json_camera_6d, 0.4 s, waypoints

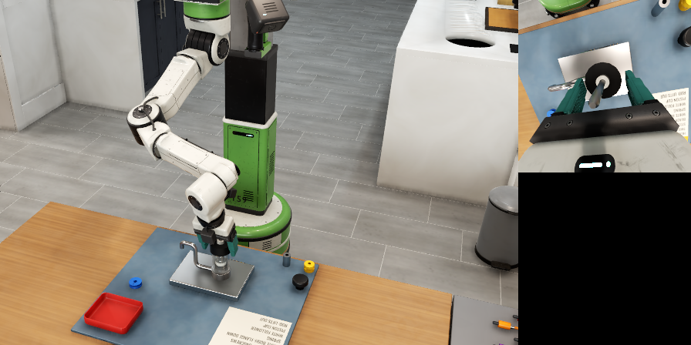R -104 196 1529, 10 65 75, 93 20 -30, 72. Base. Camera 1078, 2 -86 -51
{"arm": {"position": [-0.104, 0.196, 1.529], "rotation": [0.341, -0.732, 0.590, 0.935, 0.197, -0.295], "gripper": 0.072}, "base": [0.000, 0.000, 0.000]}

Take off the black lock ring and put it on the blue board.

{"arm": {"position": [-0.110, 0.193, 1.534], "rotation": [0.905, -0.419, 0.081, 0.300, 0.490, -0.819], "gripper": 0.072}, "base": [0.000, 0.000, 0.000]}
